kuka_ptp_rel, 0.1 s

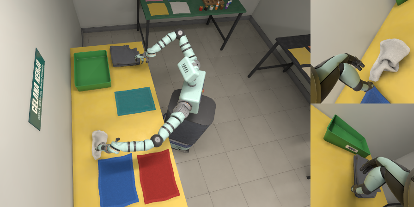R joints 135 67 -122 109 -125 59 -112, 594 -197 192, 9 -1 -100, 99 -9 9, 46, tips 13 10 104, 18 69 105, 3 69 105. L joints 47 84 -22 50 111 -64 -1, 565 672 132, 9 2 -100, -98 -16 -9, 46, tips 12 -10 104, 17 -69 105, 3 -69 105. Torso joints 175. Base. Camera 195 950 1532, 7 -49 -87, -95 -30 9

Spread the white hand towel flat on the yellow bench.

R: PTP_REL {A1 2.38, A2 1.04, A3 0.02, A4 0.63, A5 1.05, A6 1.22, A7 -1.51}
R: GRIP(45.7)
L: PTP_REL {A1 0.14, A2 1.82, A3 0.21, A4 1.05, A5 1.37, A6 -0.74, A7 0.82}
L: GRIP(46.8)
SET_torso({t1 -8.5})
